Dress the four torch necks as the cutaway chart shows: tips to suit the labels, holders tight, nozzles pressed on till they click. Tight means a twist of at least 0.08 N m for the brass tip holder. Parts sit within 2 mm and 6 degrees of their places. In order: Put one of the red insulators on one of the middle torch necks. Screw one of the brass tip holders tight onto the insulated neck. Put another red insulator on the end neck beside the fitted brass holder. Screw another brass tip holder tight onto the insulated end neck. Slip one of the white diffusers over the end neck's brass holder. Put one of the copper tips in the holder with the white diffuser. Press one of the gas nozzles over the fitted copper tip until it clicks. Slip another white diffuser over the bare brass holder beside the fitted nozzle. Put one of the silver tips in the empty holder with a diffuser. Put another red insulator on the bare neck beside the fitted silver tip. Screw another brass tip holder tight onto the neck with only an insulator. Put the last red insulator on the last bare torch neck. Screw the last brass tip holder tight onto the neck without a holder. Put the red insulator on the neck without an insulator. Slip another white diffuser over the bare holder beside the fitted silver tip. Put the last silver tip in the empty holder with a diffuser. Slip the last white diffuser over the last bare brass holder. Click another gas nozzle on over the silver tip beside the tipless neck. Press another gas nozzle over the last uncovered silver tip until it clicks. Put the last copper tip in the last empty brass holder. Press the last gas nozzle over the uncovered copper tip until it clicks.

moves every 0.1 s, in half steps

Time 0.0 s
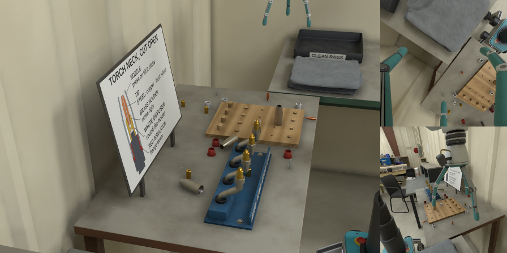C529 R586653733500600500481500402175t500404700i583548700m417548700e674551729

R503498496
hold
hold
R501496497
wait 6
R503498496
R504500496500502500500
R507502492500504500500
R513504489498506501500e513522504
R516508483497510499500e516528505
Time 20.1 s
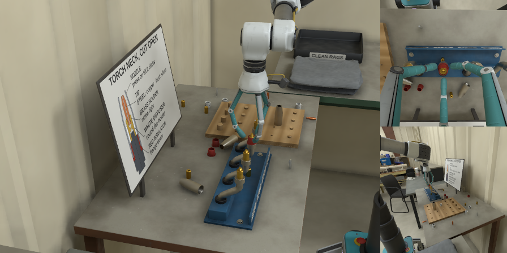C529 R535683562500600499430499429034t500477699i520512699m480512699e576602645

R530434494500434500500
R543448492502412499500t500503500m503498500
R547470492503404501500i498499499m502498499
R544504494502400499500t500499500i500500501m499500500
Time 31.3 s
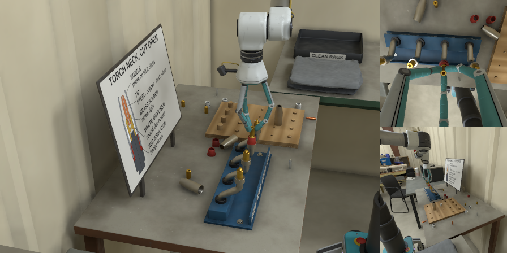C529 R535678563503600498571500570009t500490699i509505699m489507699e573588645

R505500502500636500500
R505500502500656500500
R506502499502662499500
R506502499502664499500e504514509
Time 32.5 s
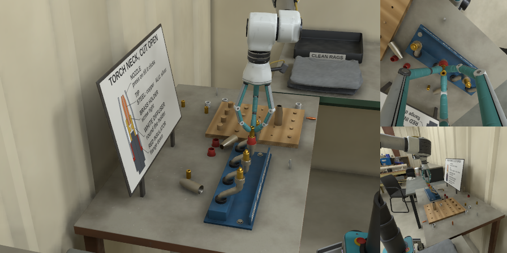C529 R536678563496600500475499403009t500490699i508505699m489507699e574596647

R501500493500666500500
R501502493500666500500t499508497i488495495e506530481
R499500494500666500500
R499500494500664500500
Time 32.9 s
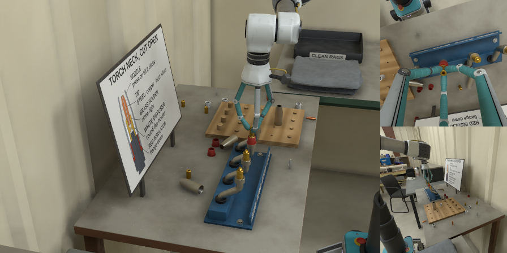C529 R536678562498600502409499459009t500490699i508505699m489507699e575601644

R497500495500666500500
R498502496500666500500e509536482
R498500496500666500500
R496500497500664500500
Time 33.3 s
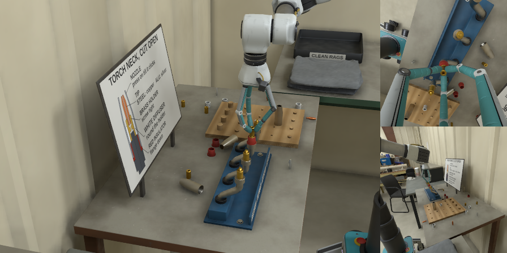C529 R535678562501600503411499546009t500490698i508505699m489507699e577606641

R497500499500664500500e514538488
R498502501500658500500t499506498i491497497m511493495
R500502500500624500500t500502499i497499499m504497498
Rt500499500i501500500m499500500
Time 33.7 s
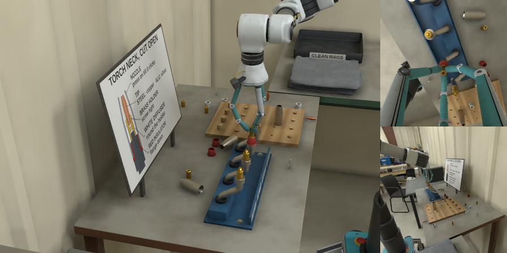C529 R535679562503600501469500595011t500489698i509505699m489508699e579612640

R501502497500496500500t500499500i501500500m499501500
R501500497501424502500t500498500i501501500m498501500e490476507
R504500498499374503500t500498500i501501500m498501500
R504498498498352501500t500498500
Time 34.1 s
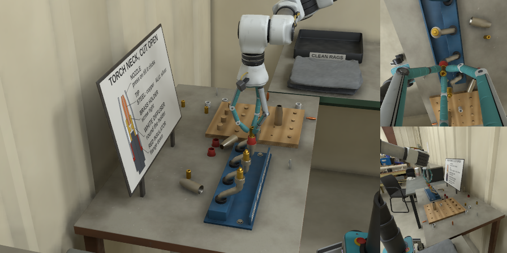C529 R535679562501600502438499578015t500487699i511506699m486509699e579611641

R504500500498344501500t500498500i503502500m500499500
R504500498498342501500t500498500m500499500e487462513
R504500498498340501500
R504500498497340499500t500499501
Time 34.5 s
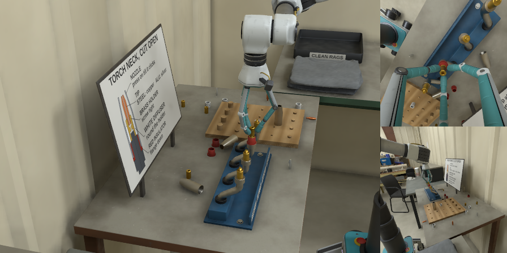C529 R535679562499600501400499504019t500485699i514508699m486508699e577605643

R504500500499340498500t500499501
R503502501499340498500e491466509
R503500501499340498500i501500500
R502500499499340498500
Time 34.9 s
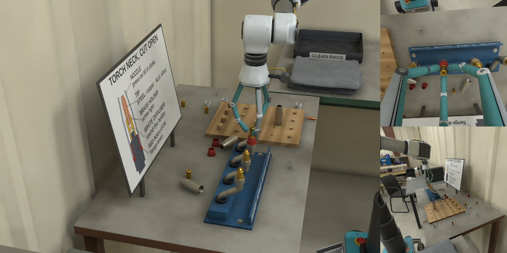C529 R535680562499600500432500427020t500484700i514508699m486508699e575600645

R502498499499340498500
R504500498499340498500e493472499
R504498498500340500500
R501498497500340500500
